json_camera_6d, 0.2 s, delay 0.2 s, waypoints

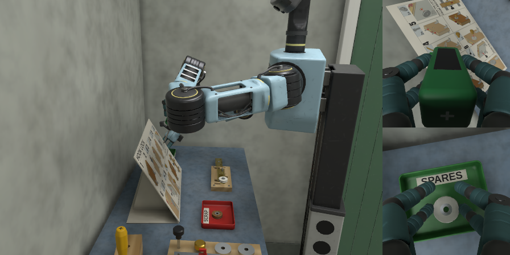R -148 111 1635, -54 74 40, 24 -32 92, 24, tips 18 -22 130, 19 18 130, -19 25 131, -19 -26 131. L -62 -41 1152, -30 68 67, 67 65 -36, 35, tips 17 26 130, 19 -25 130, -19 -24 130, -19 24 130. Base. Camera 706, 1 -94 -33
{"right": {"position": [-0.148, 0.111, 1.635], "rotation": [-0.809, -0.587, 0.007, 0.241, -0.321, 0.916], "gripper": 0.024, "thumb": [0.018, -0.022, 0.130], "index": [0.019, 0.018, 0.130], "middle": [-0.019, 0.025, 0.131], "ring": [-0.019, -0.026, 0.131]}, "left": {"position": [-0.062, -0.041, 1.152], "rotation": [0.679, -0.339, 0.651, 0.669, 0.652, -0.357], "gripper": 0.035, "thumb": [0.017, 0.026, 0.130], "index": [0.019, -0.025, 0.130], "middle": [-0.019, -0.024, 0.130], "ring": [-0.019, 0.024, 0.130]}, "base": [0.000, 0.000, 0.000]}

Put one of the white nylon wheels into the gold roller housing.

{"right": {"position": [-0.070, 0.087, 1.572], "rotation": [-0.812, -0.583, -0.006, 0.227, -0.325, 0.918], "gripper": 0.024, "thumb": [0.018, -0.023, 0.130], "index": [0.019, 0.019, 0.129], "middle": [-0.019, 0.018, 0.129], "ring": [-0.019, -0.018, 0.129]}, "left": {"position": [-0.061, -0.042, 1.152], "rotation": [0.679, -0.339, 0.651, 0.669, 0.653, -0.357], "gripper": 0.021, "thumb": [0.017, 0.002, 0.122], "index": [0.024, 0.013, 0.110], "middle": [-0.013, 0.010, 0.114], "ring": [-0.013, -0.011, 0.112]}, "base": [0.000, 0.000, 0.001]}
